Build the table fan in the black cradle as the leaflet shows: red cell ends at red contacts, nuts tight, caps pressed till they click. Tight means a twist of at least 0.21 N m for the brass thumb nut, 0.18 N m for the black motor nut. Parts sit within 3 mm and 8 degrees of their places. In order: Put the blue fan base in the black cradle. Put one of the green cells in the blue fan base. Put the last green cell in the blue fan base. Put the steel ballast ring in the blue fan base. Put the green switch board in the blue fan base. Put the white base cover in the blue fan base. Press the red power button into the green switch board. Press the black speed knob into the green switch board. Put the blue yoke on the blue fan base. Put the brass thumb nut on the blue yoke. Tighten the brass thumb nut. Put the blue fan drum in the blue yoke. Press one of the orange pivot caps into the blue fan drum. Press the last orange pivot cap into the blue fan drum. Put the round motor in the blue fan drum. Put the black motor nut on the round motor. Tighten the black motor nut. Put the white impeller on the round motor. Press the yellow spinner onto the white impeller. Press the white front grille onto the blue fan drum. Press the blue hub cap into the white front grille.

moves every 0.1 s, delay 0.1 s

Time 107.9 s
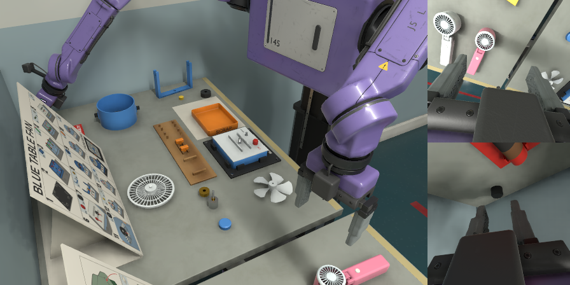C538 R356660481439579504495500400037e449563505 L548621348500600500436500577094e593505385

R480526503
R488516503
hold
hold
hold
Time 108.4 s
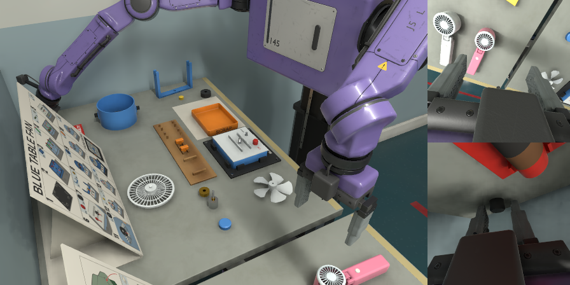C538 R351667481439579503495500400037e449576504 L548621348500600500436500577094e593505385

hold
R500500500500500501463
hold
hold
hold
R501498500
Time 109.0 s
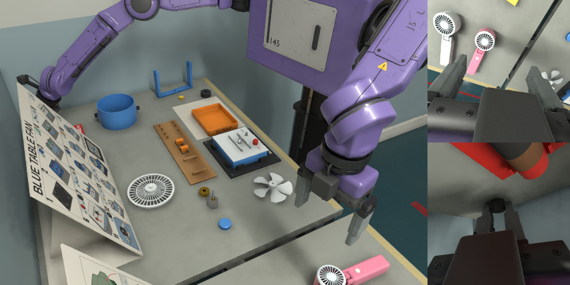C538 R351667481438578503495500400020e449576504 L548621348500600500436500577094e593505385

R509489499
R519477498e499456504
R531465496500502500500e503437500
R542459496500506499500e509431494
R551462494500514499500e516434483
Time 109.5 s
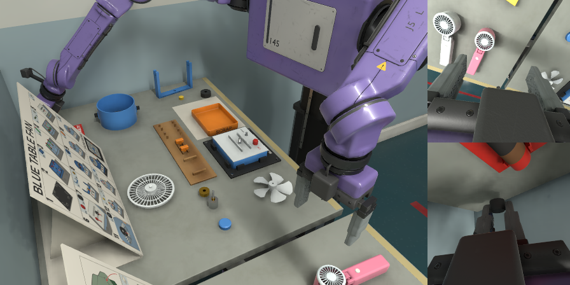C538 R359657480438578504493499400020e450558503 L548621348500600500436500577094e593505385

R557468492500523499500e520445474
R562475490501531500500e522457468
R565480488501536500500
R567484487501538500500
R567487486501538499500
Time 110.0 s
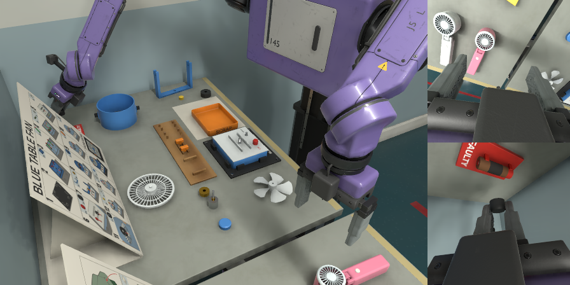C538 R384646476444578528453498412020e459539491 L548621348500600500436500577094e593506385

R559492487501532499500
R547497489501526499500
R530500493501516499500
hold
R505501499500503499500
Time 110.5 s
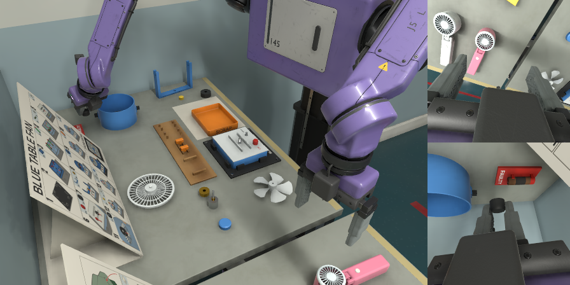C538 R402644472457578546427499432020e465536482 L548621348500600500436500577094e593506385

hold
hold
hold
B496500500
B485500500
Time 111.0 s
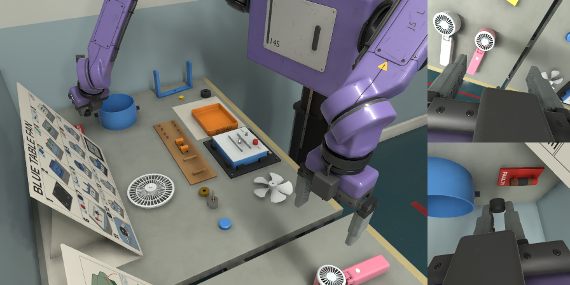C538 R403644472458578546426500433020e465536482 L548621348500600500436500577094e593506385

B469500500
B456500500
B448500500
B446500500
B450500500
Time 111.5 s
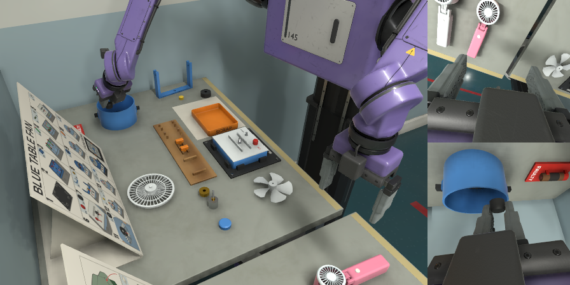C538 R421644488458578546426499433020e483536497 L567620364500600500436500577094e612506400

B461500500
B475500500
hold
hold
hold
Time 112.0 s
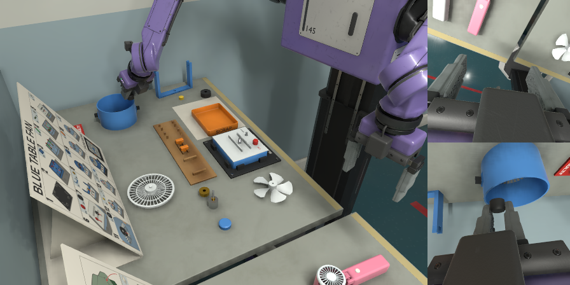C538 R430644495458578546426499433020e492536504 L575621371500600500436500577094e621505408

hold
hold
hold
hold
hold
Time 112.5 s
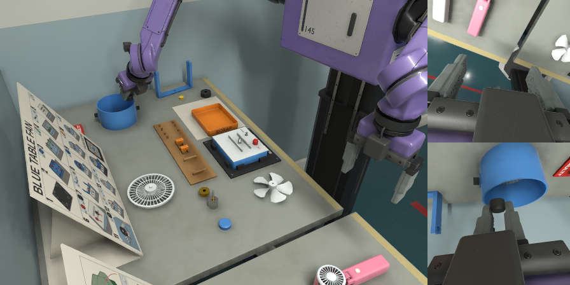C538 R430644495458578546426499433020e492536504 L575621371500600500436500577094e620506407

R512499496500507499500
R527497493500514499500
R546497489500524499500
R560499485500532500500
R568502481501537500500
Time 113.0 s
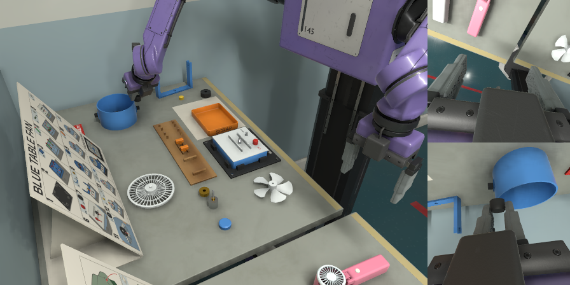C538 R442644492470579553412499452020e496535499 L575621371500600500436500577094e620506407

R572504479501540499500
R574504478500540499500e512505482
R575504478500541499500
R575503478500540499500
R575503477500541499500
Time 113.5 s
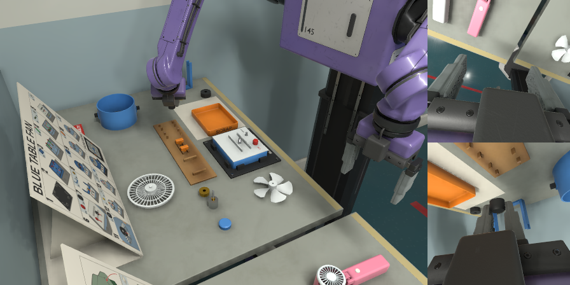C538 R473645483504579561400499507020e502536491 L575621371500600500436500577094e620506408

R575503476500540499500
R574503475500541499500
R574503474500541499500
R573503474500541499500
R572503474500540499500
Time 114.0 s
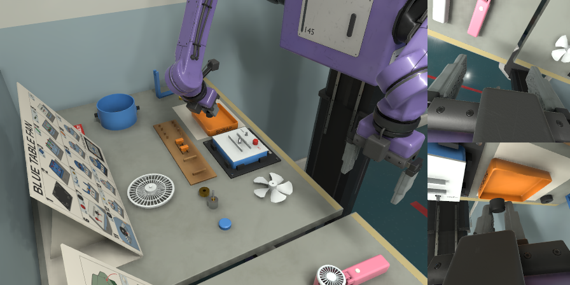C538 R504647473537579549421499561020e506534488 L575621370500600500436500577094e620506408

R567503475500537499500
R555502479500531499500
R541502484499524499500
R524501490499515499500
hold
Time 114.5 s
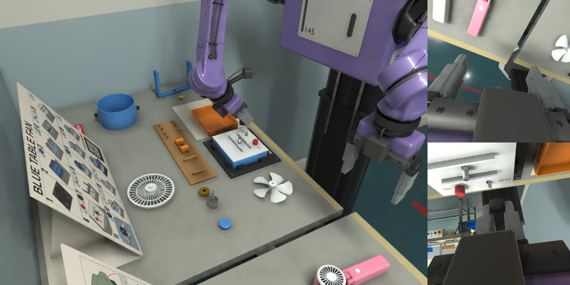C538 R526648465554579529453500588020e508532489 L575621370500600500436500577094e620506407

hold
hold
hold
R502508500
R502515500
R502519500
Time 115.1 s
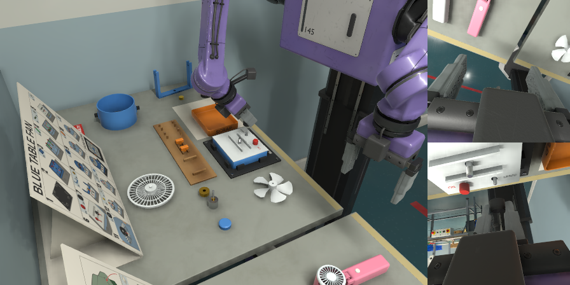C538 R527649465555579528455500589020e507533488 L575621371500600500436500577094e621506408

R501517500
R500511500500500501500
hold
hold
hold
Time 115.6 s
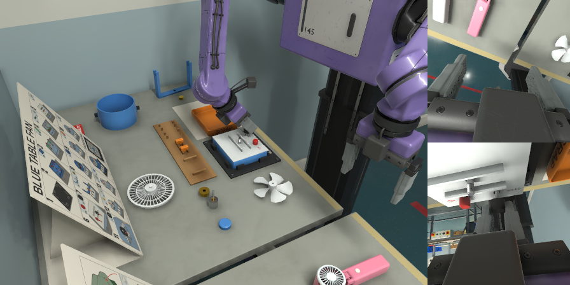C538 R527654465555579528455500589020e507536487 L575621370500600500436500577094e621506408

hold
R500501500
R500502500
R499504500
R499505500
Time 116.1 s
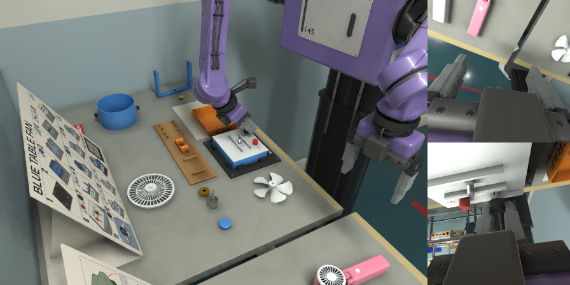C538 R527655465555579528455500589020e507537486 L575621371500600500436500577094e620506407

R499506500
R500508500
R499500500
R500500500
hold
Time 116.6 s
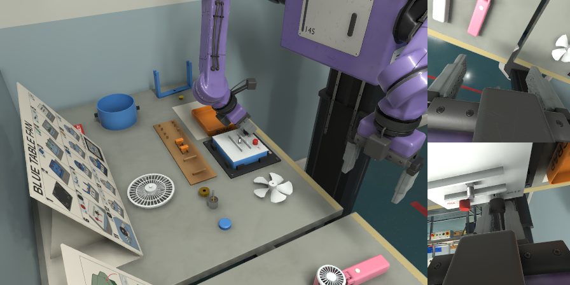C538 R527655465555579528454500589020e506537486 L575621371500600500436500577094e620506407

hold
hold
hold
hold
hold
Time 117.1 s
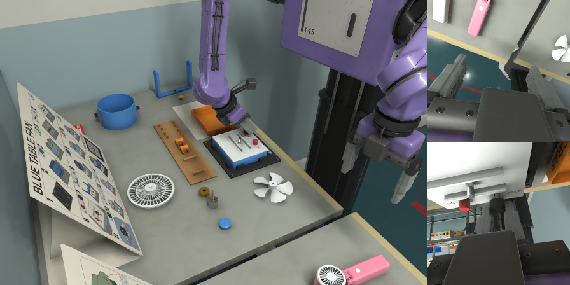C538 R527655465555579528455500589020e506537486 L575621370500600500436500577094e621506408

hold
R500502500
R500503500
R500505500
R500507500
R500509500
R500500500
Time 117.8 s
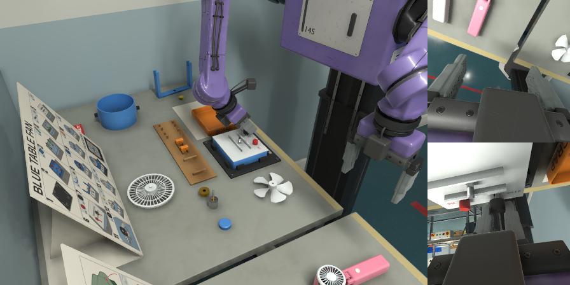C538 R527655465555579528454500589020e506538486 L575621371500600500436500577094e620506407

hold
hold
hold
hold
hold
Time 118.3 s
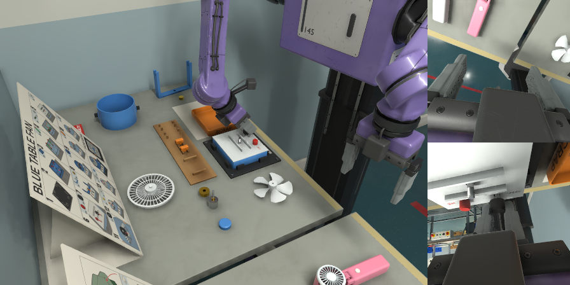C538 R527655465555579528455500589020e506537486 L575621371500600500436500577094e621506408

R500501500
hold
R500502500
R500503500
R500503500
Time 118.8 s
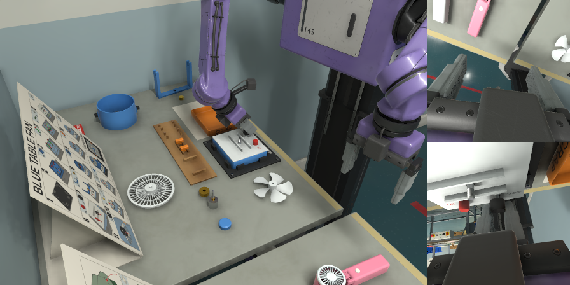C538 R527656465555579528455500589020e506538486 L575621371500600500436500577094e621506408

R500503500
R500503500
R500503500
R500503500
hold
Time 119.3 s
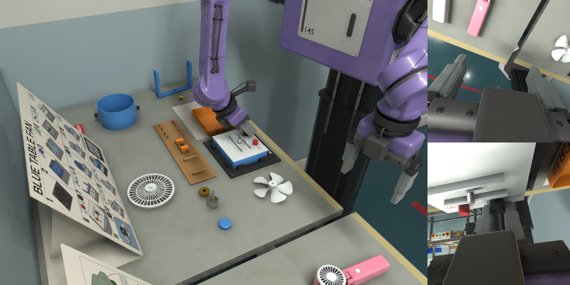C538 R527657465555579528454500589020e506539486 L575621371500600500436500577094e621506408

R500503500
hold
hold
R500502500
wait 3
R500502501
hold
R501502500
R502502500500500500500
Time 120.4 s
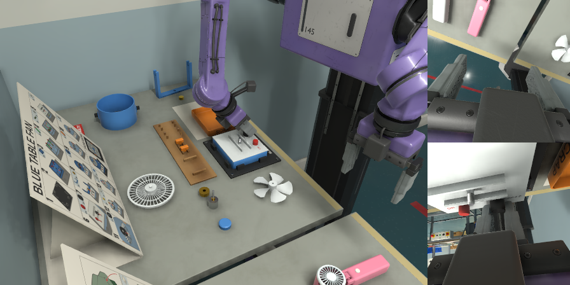C538 R527657465555579528454500589020e506539486 L575621371500600500436500577094e620506407

R501502499
hold
R500502499
hold
R500503498
R499502499
hold
R498502501
R499503501
